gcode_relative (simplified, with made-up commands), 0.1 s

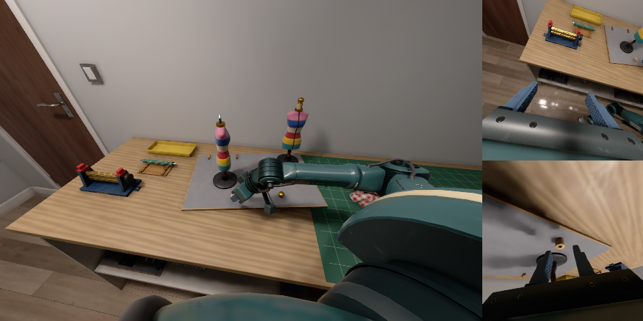R 450 -211 73, 50 19 -84, -33 94 1, 39. L 442 446 313, 52 -36 -78, -56 -83 1, 92. Base. Head -28 38. Camera 106 -40 525, 70 -37 -61, -47 -89 0

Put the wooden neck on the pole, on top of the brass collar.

T1 G91 G1 X3.0 Y-0.4 Z-4.2 A-0.3 B-0.1 C-0.3 S39.4
